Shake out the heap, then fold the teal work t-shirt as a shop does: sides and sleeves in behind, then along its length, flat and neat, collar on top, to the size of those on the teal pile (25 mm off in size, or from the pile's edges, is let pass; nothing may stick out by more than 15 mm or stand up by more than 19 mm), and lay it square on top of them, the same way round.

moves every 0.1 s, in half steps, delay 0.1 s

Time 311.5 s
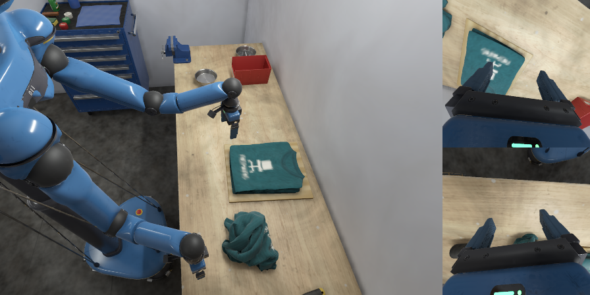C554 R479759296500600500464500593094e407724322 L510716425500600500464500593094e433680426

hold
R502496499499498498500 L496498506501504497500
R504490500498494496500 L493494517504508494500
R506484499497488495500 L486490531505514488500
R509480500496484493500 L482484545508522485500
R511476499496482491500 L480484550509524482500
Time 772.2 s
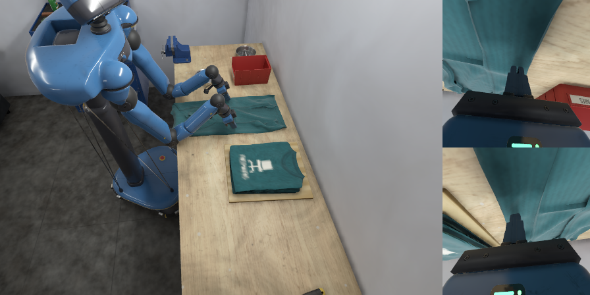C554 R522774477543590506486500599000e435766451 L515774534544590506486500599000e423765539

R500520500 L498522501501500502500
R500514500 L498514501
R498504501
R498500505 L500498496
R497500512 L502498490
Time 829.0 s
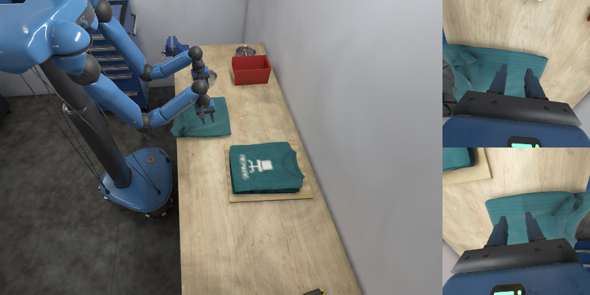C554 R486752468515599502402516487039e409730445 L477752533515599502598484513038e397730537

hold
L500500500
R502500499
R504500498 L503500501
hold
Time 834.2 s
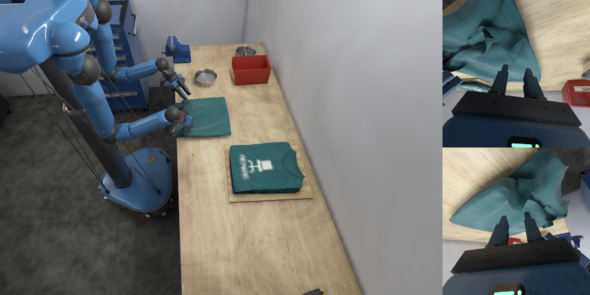C554 R459764475523581553407502537035e370737433 L453763525557580479538497593034e344736541

R496522500515506495500 L495522503490486485500
R499520498513504494500 L495522503494490487500
R499514498 L498514501
R500504500502502499500
hold
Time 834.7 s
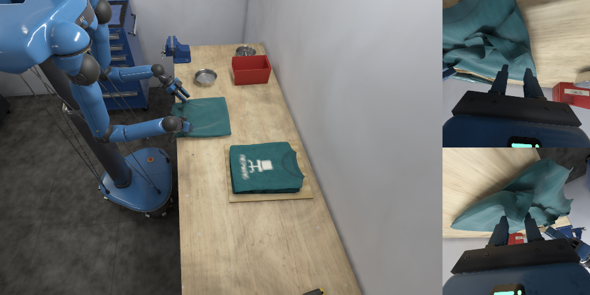C554 R458769475528574561409501541035e363737433 L452767525566572480528501596034e334734542

R500500500
R500502500 L499500498
R500510500 L497510499
R501516502 L499520498
R501520502 L501522497
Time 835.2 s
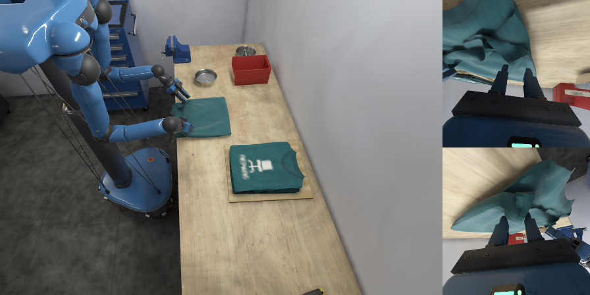C554 R458771475528574561409500541035e363736432 L452770525566572480529501596034e334734542

R503518501 L501520497
R502512499
hold
L498500501
R500500500500500500490 L498500501500500500490
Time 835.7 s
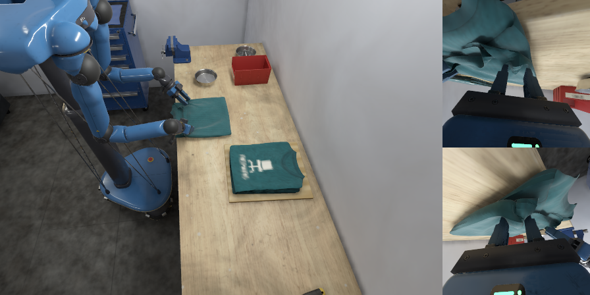C554 R458774475528574561409500541035e363736432 L452772525566572480529501596034e334734542

L500500500
hold
hold
R500498500500500500497
hold
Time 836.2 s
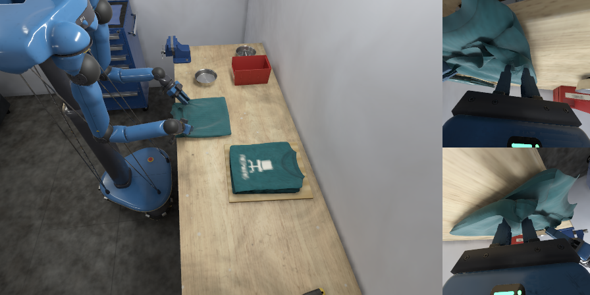C554 R459774475528574561409500541022e363736432 L452772525566572480529501596024e333734542

hold
R498500501500500500490 L500500500502500499487
hold
R500500500
hold
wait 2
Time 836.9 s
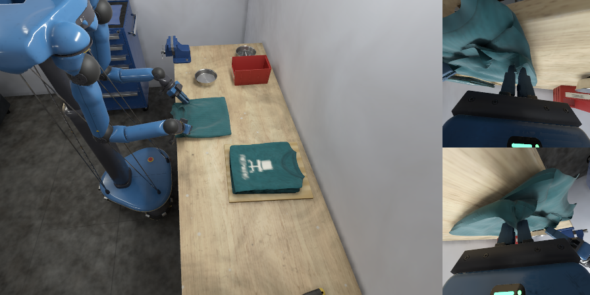C554 R458774475528574561409500541012e363736432 L452773525566572480529500596011e333734542

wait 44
R500500500500500500495 L500500500500500500495
hold
R500500500500500500495
hold
L500498500500500500495
hold
hold
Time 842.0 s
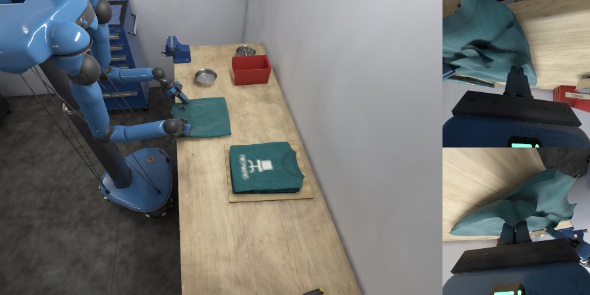C554 R458774475528574561409500541008e363736432 L452772525566572480529500596002e333734542

hold
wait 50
R501492497500506500500 L501494502499496498500
R503482496502514499500 L502486504499492498500
R504474494504522498500 L502476504499488498500
R505468491504526498500 L503470505499486498500
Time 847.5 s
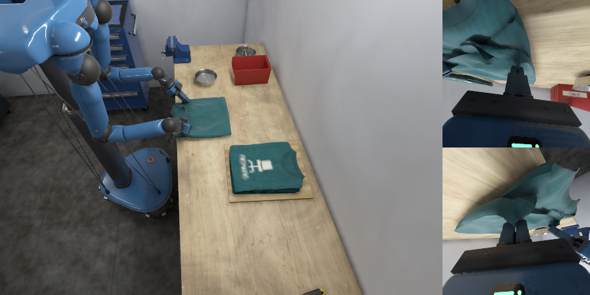C554 R459771475532574560412500548008e361736432 L452770525568572483525500597002e333733543

R506466490502530499500 L505470506499486498500
R506468490502530499500 L507470505499484498500
R508470489503530496500 L507472505499484498500
R510472488501530497500 L508472507499486498500
R513472489502530499500 L510474506500488500500
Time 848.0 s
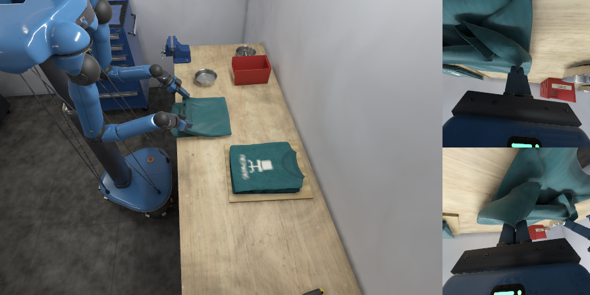C554 R461763472549572550429500570008e355735430 L454762527571570492511501599002e334734544

R513472489502530499500 L512474507500488500500
R514472489499530498500 L513474509502486499500
R518472487499530498500 L513474509502486499500
R521474488501532497500 L515476508500486500500
R521476488501532497500 L517476507500486500500
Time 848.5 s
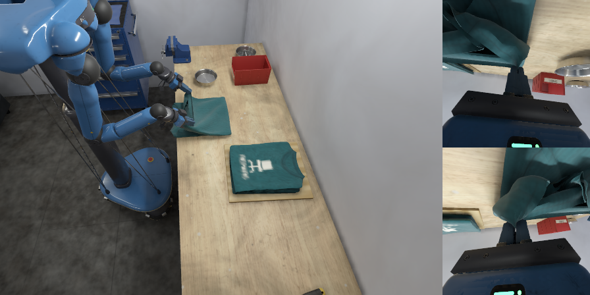C554 R465755469562571534452500588008e354735428 L457755529572570501498501600002e339735545

R522476487499530498500 L518476509502486499500
R522478487500528500500 L518478509502488499500
R519482489500524500500 L515484508500490500500
R514488491499518498500 L512490507500492500500
R508492494499510498500 L504494505
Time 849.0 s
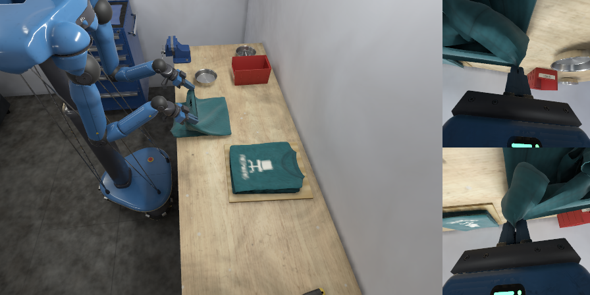C554 R471749466570570518475500597008e360736427 L462750530572569508488501599002e347736543

hold
hold
hold
L500502504
hold
hold
